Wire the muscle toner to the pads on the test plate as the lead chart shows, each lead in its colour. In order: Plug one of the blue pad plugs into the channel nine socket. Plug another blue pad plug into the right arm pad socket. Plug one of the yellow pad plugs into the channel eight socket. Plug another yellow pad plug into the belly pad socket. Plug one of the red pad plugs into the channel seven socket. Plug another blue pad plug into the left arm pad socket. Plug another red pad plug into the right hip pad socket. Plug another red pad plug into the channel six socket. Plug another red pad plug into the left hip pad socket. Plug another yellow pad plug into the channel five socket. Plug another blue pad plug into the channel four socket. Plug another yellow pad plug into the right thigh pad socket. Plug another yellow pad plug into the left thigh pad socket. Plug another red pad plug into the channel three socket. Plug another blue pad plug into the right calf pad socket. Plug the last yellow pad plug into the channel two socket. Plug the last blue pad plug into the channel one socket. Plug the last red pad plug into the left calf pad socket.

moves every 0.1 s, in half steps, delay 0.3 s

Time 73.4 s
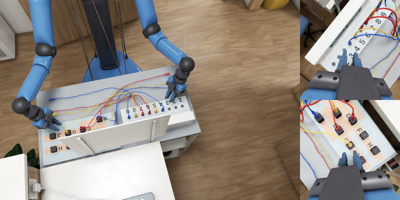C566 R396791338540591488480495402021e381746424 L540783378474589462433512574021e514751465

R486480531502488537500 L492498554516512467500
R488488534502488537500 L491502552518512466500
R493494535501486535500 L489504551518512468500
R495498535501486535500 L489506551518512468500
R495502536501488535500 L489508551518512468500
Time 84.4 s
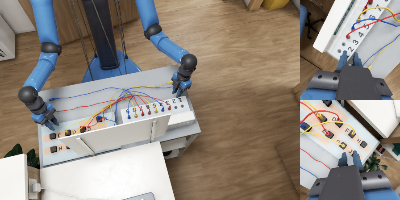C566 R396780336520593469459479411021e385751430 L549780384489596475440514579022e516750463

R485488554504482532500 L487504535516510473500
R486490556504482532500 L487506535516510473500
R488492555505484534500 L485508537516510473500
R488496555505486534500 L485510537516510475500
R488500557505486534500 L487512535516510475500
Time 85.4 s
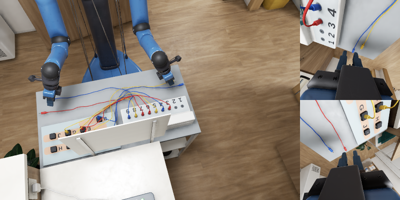C566 R388775366470592474504474404021e392759450 L542783404536593500465513593022e499758475

R490540548509492533500 L487530528516506473500
R492552541507494533500 L488534526516504473500
R495560535507496535500 L489536522516502473500
R496564524509498535500 L492538515516500473500
R498564515506500531500 L494538510512500474500
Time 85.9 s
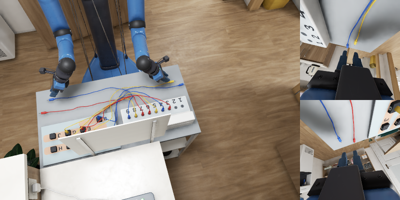C566 R385782381445580475521485404021e390762466 L538789413560579511474506596022e493761483

R500552506505502526500 L497530505509500479500
R499536502503502518500 L499522502507500486500
R501518502502500508500 L500510500502500493500
R501504502501500502500
hold
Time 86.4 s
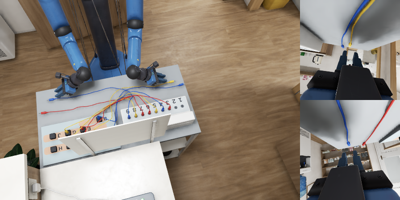C566 R384799387423560479525498403021e390762469 L536799417577560520475500597022e491761485

L498500501500500500500
L500500500
hold
hold
hold
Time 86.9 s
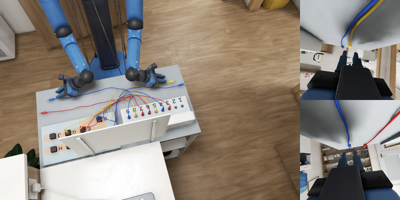C566 R384801387420557480525500403021e391762468 L536801417579557520475500597022e491761484

R484510496 L518510504500496500500
R467520492500502500500 L535520505500492500500
R458528491 L543528507500494500500
R458530489 L542530509
R465526493 L534526510
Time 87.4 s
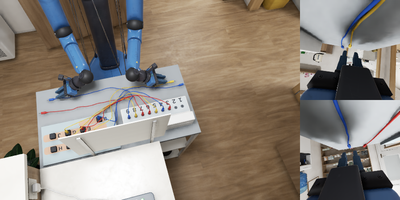C566 R382802387421557479525500403021e390762469 L538802417579557521474500597022e491761484

R477518498500500500479 L523518508500500500478
R487512499 L512510505
R496506499 L502506501
R499502498
L500502500
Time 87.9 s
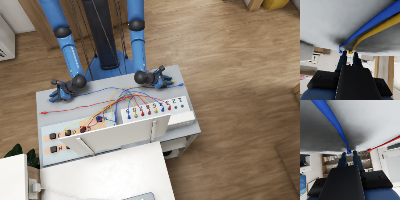C566 R372809385420557481524500403021e389762469 L548809419578557524471500596022e493761483

hold
hold
hold
hold
R513486501501502489500 L488486495494500510500
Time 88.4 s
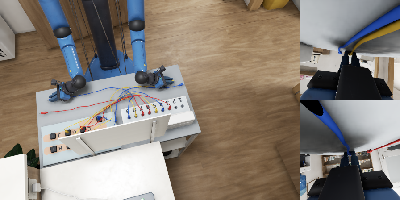C566 R372809384420557481524500403011e389762469 L548809419579557524471500596012e493760483

R527468499503504479500 L475468490489498520500
R533458493503508472500 L473456484484496525500
R536458486503510466500 L476452480483494527500
R533460475505512464500 L480452472481494530500
R529466467503512464500 L482454465479494530500
R526470460501512465500 L488458462479492530500
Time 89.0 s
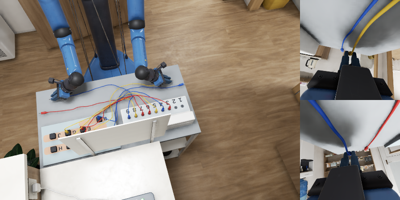C566 R378803383430570485519498402011e390762468 L544802416568571519469505595012e493761485

R521474455501512465500 L492458461479490529500
R517476454501512465500 L498462461481490528500
R512480453499512465500 L502464460479490529500
R510482452499514465500 L504464460479490529500
R507484450499514465500 L506466459479492530500
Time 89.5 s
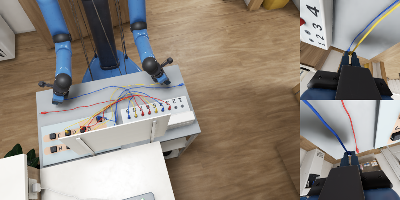C566 R385794373458590493507495400011e392760455 L540790407544589507459513590012e496759479

R505484449497514466500 L508470459479490530500
R503484449497514466500 L510472460481490530500
R501486450496512464500 L513472457481490530500
R499486451496512464500 L515474457479490530500
R497486451495514466500 L515476457479490530500
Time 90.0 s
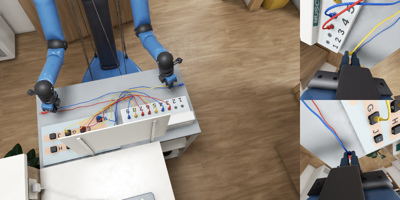C566 R387789359489599495492494401011e390755440 L541781395517598491447517583012e503756469

R495488450495514466500 L517478456481492530500
R495492450495512464500 L521486453484492531500
R494494448493512465500 L522498453484492531500
R492498448493512465500 L523516456482494532500
R491504451493512465500 L521534463482496532500
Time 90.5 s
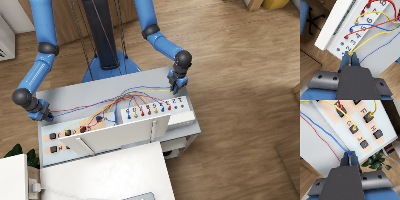C566 R387786345522597491478496403011e383749428 L546775383490596474435514575012e514750462

R491516459492512469500 L517542477485496529500
R492524469493510475500 L512544491488498524500
R493526483496506485500 L507538496494500516500
R498526492498502494500 L502530499500502508500
R499518496 L500518500502502501500
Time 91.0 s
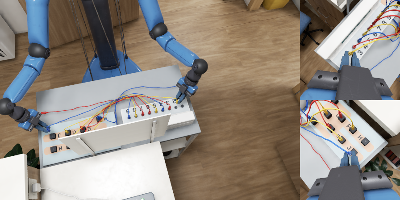C566 R385788332550585481466499406011e374743421 L551782373464584460429504570012e523745459

R499510498 L500510500502502499500
R500504500
hold
L501500502
hold
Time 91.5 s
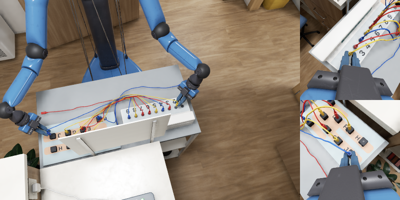C566 R384793330554582480464500407011e372742419 L552788372459582460430500571012e526743458

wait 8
R500510500499500498500 L500508500
R502518499499500496500 L498516501499500502500
R502516499 L498516501
R500514500 L500514500
R500514500 L500514500
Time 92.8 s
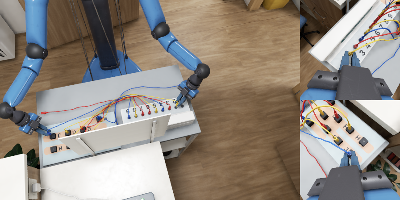C566 R384794330554582480465500406011e372742419 L552789373459582460430500571012e526743458

R501516502 L501518502
R501522502501500502500 L501522502
R501528504503500503500 L499526502504500499500
R501528504 L499528504
R502532506505500505500 L497530505507500496500
